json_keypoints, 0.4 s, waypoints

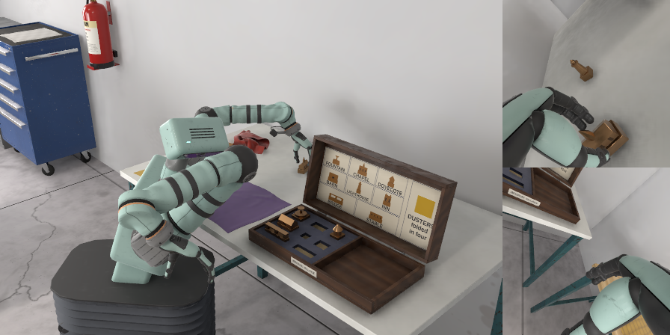R 258 -388 186, 0 0 -100, 100 0 0, 81, tips 13 -10 103, 18 89 104, 3 90 105. L 505 539 40, 0 0 -100, -91 41 0, 35, tips 13 -16 104, 18 -63 105, 3 -64 105. Base. Camera 520 -1407 953, -10 90 -43, 99 10 -3
{"right": {"points": [258.2, -388.5, 305.7, 207.8, -388.4, 185.7, 308.4, -388.5, 185.6], "thumb": [12.6, -10.3, 103.3], "index": [17.8, 89.0, 104.3], "middle": [3.4, 89.6, 105.3]}, "left": {"points": [505.5, 539.5, 160.2, 480.1, 550.2, 40.2, 530.5, 527.8, 40.2], "thumb": [12.9, -15.8, 104.4], "index": [17.8, -62.8, 105.4], "middle": [3.5, -64.3, 105.2]}, "base": [0.0, 0.0, 0.000]}

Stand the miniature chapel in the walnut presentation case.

{"right": {"points": [258.0, -388.8, 305.6, 207.5, -388.8, 185.6, 308.1, -388.8, 185.5]}, "left": {"points": [505.6, 539.1, 154.0, 480.3, 549.9, 34.0, 530.7, 527.5, 34.0], "thumb": [12.8, -16.7, 104.2], "index": [17.9, -61.0, 105.5], "middle": [3.9, -61.2, 105.2]}, "base": [-0.1, 0.3, -0.001]}
